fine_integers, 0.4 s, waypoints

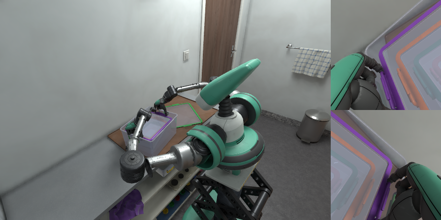R 563 -20 150, 1 -4 -100, 98 19 0, 54, tips 10 0 125, 13 93 126, 6 45 63, -10 43 56, -22 42 51. L 507 251 146, -1 2 -100, -98 -20 0, 54, tips 12 0 125, 12 -93 126, 7 -45 63, -10 -43 55, -22 -41 50. Base. Camera -248 710 866, 61 -59 -54, -72 -69 -6
56293,-1956,15022,19743,24014,-418,5401,994,15,12471,1250,9344,12596,618,4487,6265,-972,4349,5552,-2210,4211,5091,50715,25079,14607,-24277,19727,285,5440,1151,7,12451,1220,-9346,12604,659,-4520,6298,-1024,-4259,5542,-2216,-4146,5042,0,0,0

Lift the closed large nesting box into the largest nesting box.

56147,-1645,14653,19590,24134,-335,3883,1316,1041,12579,1610,8050,12684,620,4493,6264,-981,4373,5536,-2179,4212,5091,50714,25209,14115,-24241,19761,210,3918,1763,-1129,12564,1456,-8395,12740,661,-4529,6300,-1057,-4202,5580,-2181,-4143,5035,1,-5,-3
